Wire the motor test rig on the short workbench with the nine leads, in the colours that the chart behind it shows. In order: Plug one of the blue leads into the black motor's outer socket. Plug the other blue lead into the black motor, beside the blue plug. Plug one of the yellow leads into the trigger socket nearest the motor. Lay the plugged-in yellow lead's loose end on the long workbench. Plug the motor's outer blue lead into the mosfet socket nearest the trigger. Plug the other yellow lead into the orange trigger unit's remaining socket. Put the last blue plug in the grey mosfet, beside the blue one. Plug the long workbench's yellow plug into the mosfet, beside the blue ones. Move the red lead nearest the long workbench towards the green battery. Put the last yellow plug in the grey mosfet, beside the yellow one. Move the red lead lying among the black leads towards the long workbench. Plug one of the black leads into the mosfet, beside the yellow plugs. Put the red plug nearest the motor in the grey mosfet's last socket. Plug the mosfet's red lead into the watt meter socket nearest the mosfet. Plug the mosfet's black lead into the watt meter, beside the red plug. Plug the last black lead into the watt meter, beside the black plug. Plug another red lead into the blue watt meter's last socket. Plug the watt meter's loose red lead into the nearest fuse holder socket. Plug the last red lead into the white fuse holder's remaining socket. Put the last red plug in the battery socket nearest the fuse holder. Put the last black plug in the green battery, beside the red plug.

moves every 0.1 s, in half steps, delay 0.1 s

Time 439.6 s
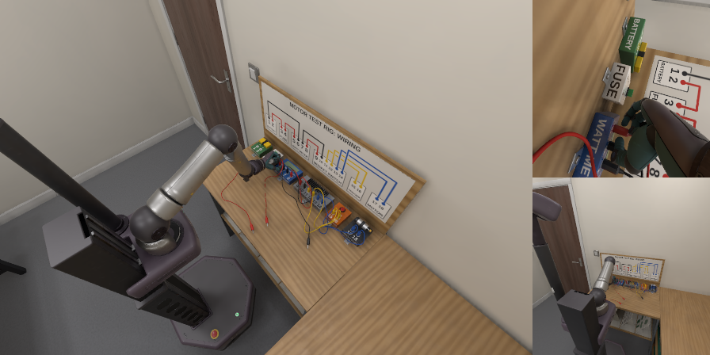C553 R505747460588548502498499600010t517529607i517566608m507543572r490541562l479540555e455637398

R477488494501504502500
R461480485501512504500r500500502
R448474471501528511500r500500502l500500502e476464504
R436468453502546517500
R434466438504562524500
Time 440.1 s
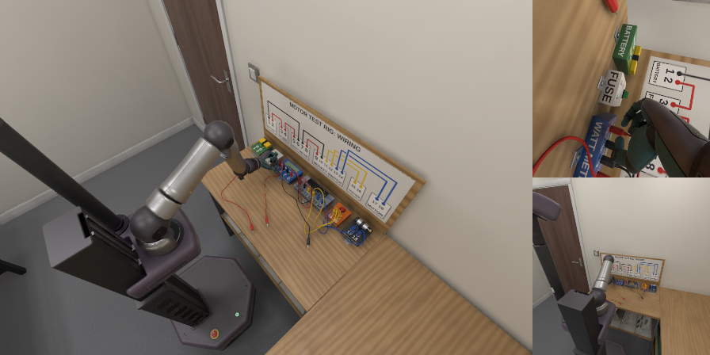C553 R497743456585552492510499599009t517530607i517565608m507544574r490541565l478540558e451632399

R433466428507572527500r500499501l501500501
R432466423511576528500
R435470418513580528500r500499501
R437470419515580527500l500499501e496464478
R442472418518582526500
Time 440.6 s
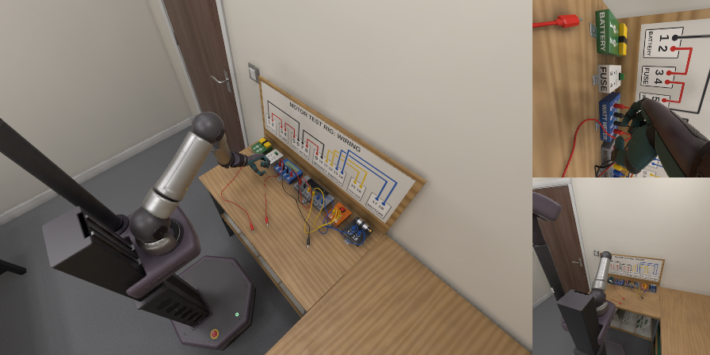C553 R483737440561568459558498582009t517530607i517565608m507544574r490540566l479539559e446622397

R446474419521580522500
R450476418521582520500
R451478420524580517500
R455480421527582516500
R459482422528580512500
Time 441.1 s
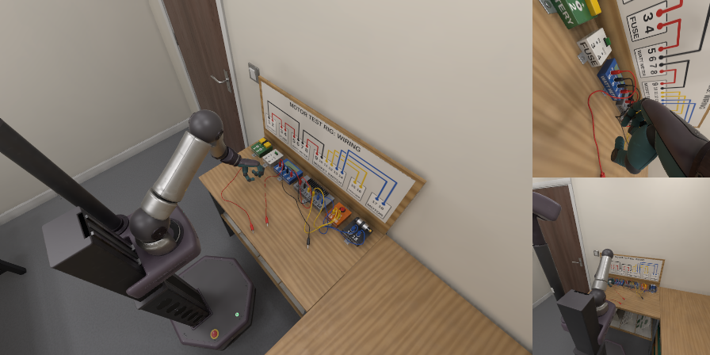C553 R471734424524582448592499539009t517530607i517565608m507544574r490540566l479539560e448616390

R463482423529582508500
R466484426530580504500
R470486429531582500500
R473488431530580498500
R477490433531580494500
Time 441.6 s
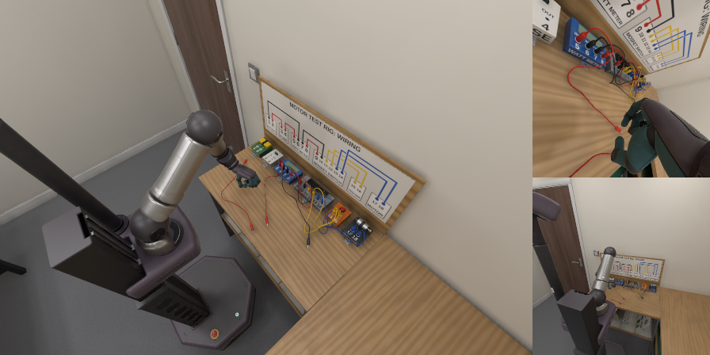C553 R463731411495592462599499485009t517530607i517565608m507544574r490540566l479539560e449610382

R478492436529580491500
R483492439528580487500
R487494442525580484500
R492496446524580482500
R494498453522578479500
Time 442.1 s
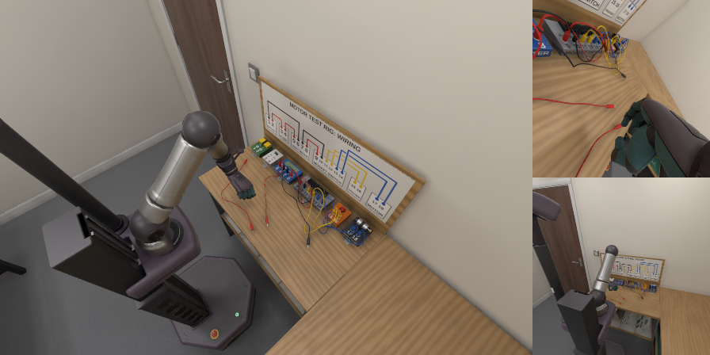C553 R460730400489598486576499435009t517530607i517565608m507544574r490540566l479539560e450606375

R498498456520578479500
R502500461517578476500
R508502465513580475500
R512504470510580472500
R515504475508580471500
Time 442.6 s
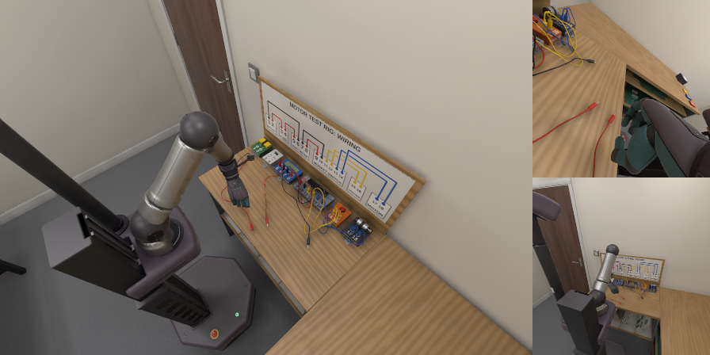C553 R461731393503600500530499405009t517530607i517565608m507544574r490540566l479539560e450604373

R520506481504578470500
R525506486500578469500
R531508494498578470500
R534508499496576470500
R536510504493574471500
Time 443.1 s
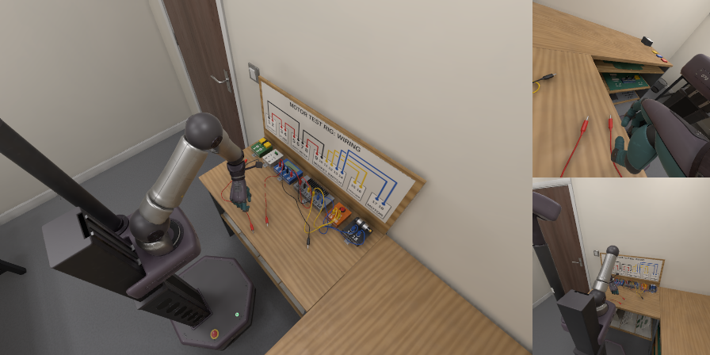C553 R467732391523597494476499403009t517530607i517565608m507544574r490540566l479539560e452608376

R539510509490570475500
R542510514488566476500
R543510518487562480500
R542510520486558482500
R540508519488552484500e533560515
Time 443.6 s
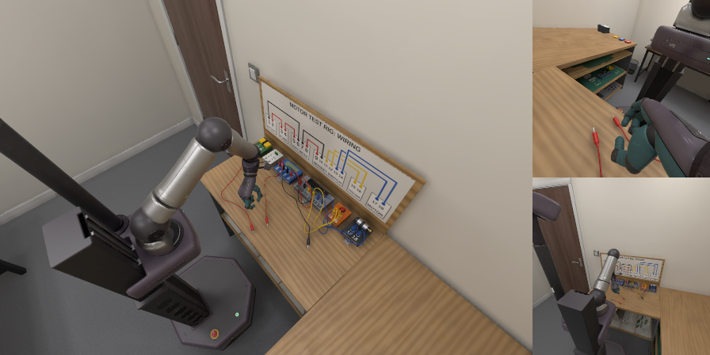C553 R476734393531591473435499424009t517530607i517565608m507544574r490540566l479539560e457618382

R535508518489544487500e539558502
R527506514490534491500e537550494
R519504507493522494500e529536491
Re522524489
R504500501
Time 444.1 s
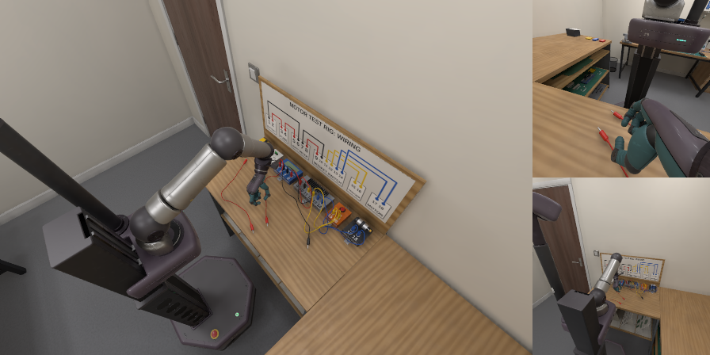C553 R481735396529587460420500441009t517530607i517565608m507544574r490540566l479539560e463627381

hold
hold
hold
R503510490500506500500
R506522479500512500500
R510544463500520500500e531534477
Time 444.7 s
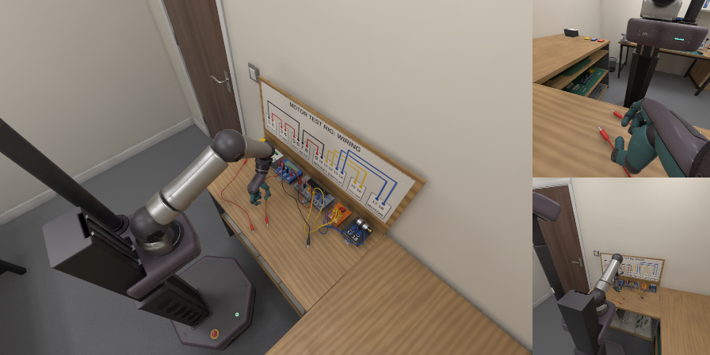C553 R481736395529587459419500442009t517530607i517565608m507544574r490540566l479539560e465628380

R513558454500528500500e548552461
R514570448500530500500e551560456
R516572448500530500500e547560459
R511572459502522501500e538560467
R507566473502516499500e535564472
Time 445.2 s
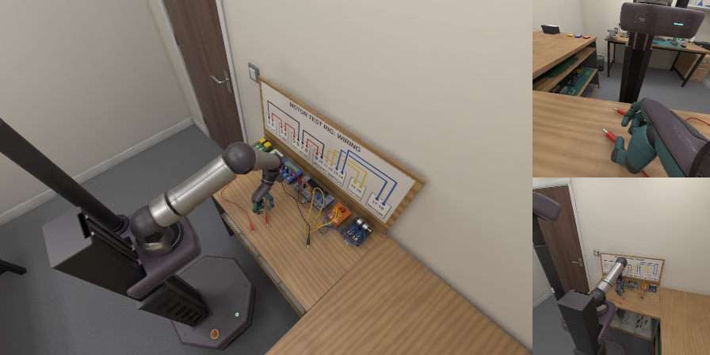C553 R484748386521587454409499458009t517530607i517565608m507544574r490540566l479539560e473639373

R502558486e526558482
R500548494
R501534498
R499524498500500500500
hold
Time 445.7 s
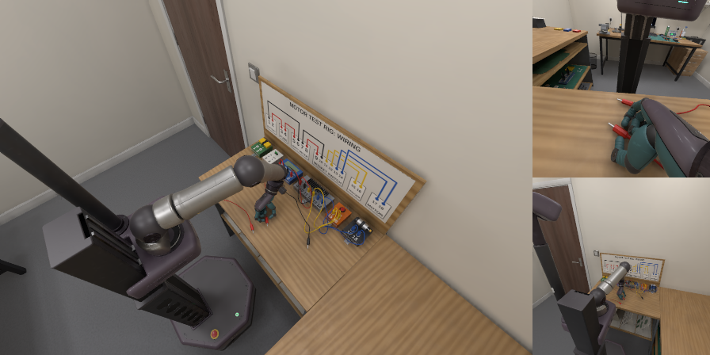C553 R484759384519587454407500463009t517530607i517565608m507544574r490540566l479539560e477647371

hold
hold
Rt500505500i500495500
hold
Ri501495500
Ri501495500
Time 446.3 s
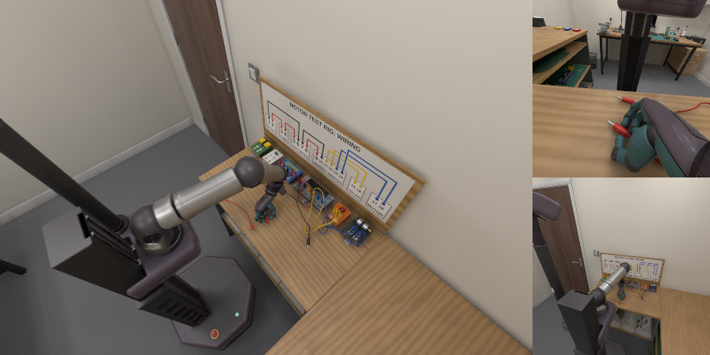C553 R484759384519587454407500463004t518533606i518561608m507544574r490540566l479539560e477648371

Rt500498499i500498499l500500499
Rt500501498i500496498m500500498r500500498l500501498
Rt501505497i501494496m500500497r500500497l501500497
Rm500500497l501501497
R500498500i501496499m500500497r500500497
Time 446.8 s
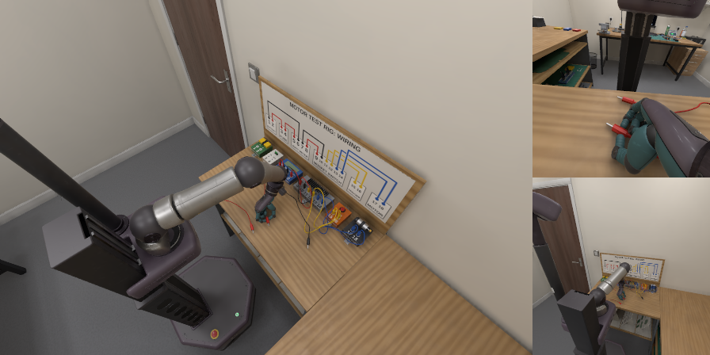C553 R484760384518587454407500463002t518534605i518558607m507544572r490540564l479539558e477648371

R500490500t500502500i500498500m500500497r500500497l501500498
R498480499m500500497r500500497l500500498
R499468498i500497499m500500497r500500497l500500498
R499460498m500500497l500501498
R501466498t500503499i501496498r500501498
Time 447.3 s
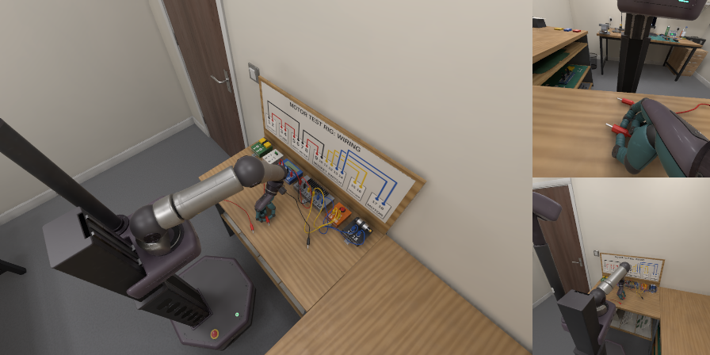C553 R484757384519587454407500463002t518534606i518559608m507544567r490540560l479540554e476645370

R498476499
hold
Rm500501499r499501499
hold
hold
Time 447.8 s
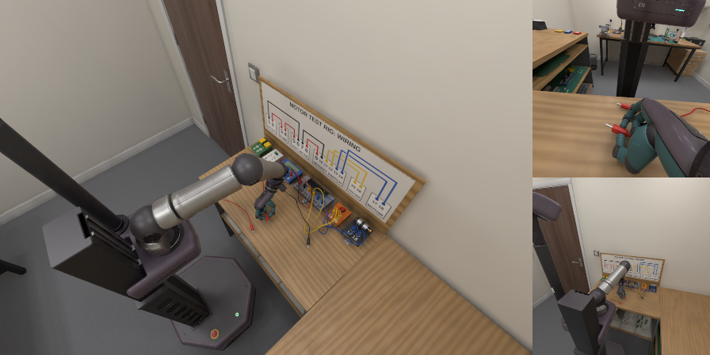C553 R484753384519587454407500463002t517534606i519559608m507545565r490541558l479540553e476643370

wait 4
R500492500504490501500t501504499i501494497r500501499l500501499
R504482501507478504500t501505499m500500499
R507466504512456508500i501494497r500501498l500501498
R511454507518438511500t501505498m500500498
R513446512521426516500r500501499
